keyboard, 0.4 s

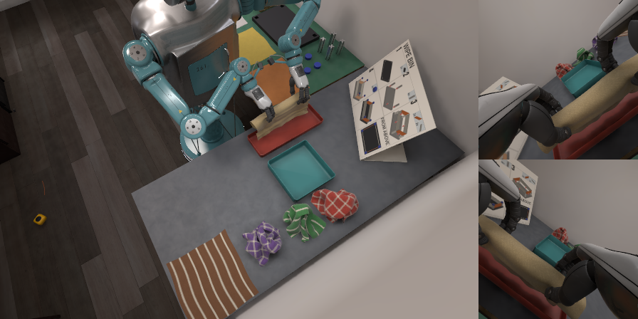R 73 893 643, 20 98 -6, 51 -16 -84, 29, tips 15 25 125, 22 69 126, 4 69 126. L 202 892 721, -1 98 -19, -52 16 84, 28, tips 15 -26 124, 22 -69 125, 4 -70 125. Base. Camera 1781, -4 90 44, 100 5 0

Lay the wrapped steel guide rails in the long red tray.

R> d4 f19 w2 i1 j1 x15 L> d3 f19 w2 i2 j1 x15
